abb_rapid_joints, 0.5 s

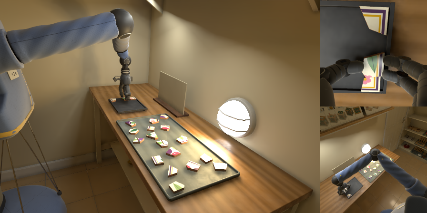R joints 108 -9 -110 85 -68 19 87, 694 290 26, 1 0 -100, -12 99 0, 35, tips 0 -30 159, 15 27 160, -15 28 160. Torso joints 516. Base. Camera 472 -1061 519, 32 87 -37, 95 -31 7
MoveAbsJ [107.8,-8.8,-110.5,84.8,-68.2,19.0,87.2], vmax, fine, tool0;
g_MoveTo 34.8;
Set_thumb [0.0,-29.9,158.8];
Set_index [15.2,26.8,160.2];
Set_middle [-15.2,27.9,159.6];
Set_torso [516.0];
Set_base [0.0,0.0,0.0];

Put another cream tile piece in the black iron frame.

MoveAbsJ [108.0,-8.8,-110.3,84.6,-68.5,19.2,87.0], vmax, fine, tool0;
g_MoveTo 39.6;
Set_thumb [0.0,-33.1,158.8];
Set_index [15.2,29.8,160.1];
Set_middle [-15.2,31.0,159.7];
Set_base [0.0,0.1,0.0];
